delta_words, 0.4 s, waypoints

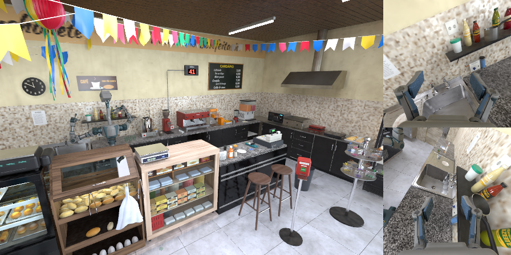R -1560 660 3537, -84 42 -35, -53 -46 71, 63. L -1968 677 3025, -33 7 94, 88 38 28, 96. Base. Camera 1295, 0 27 96, 100 0 0

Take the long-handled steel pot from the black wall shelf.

R right 2 down 23 away 112 tipaway 24 cw 13 tipleft 4
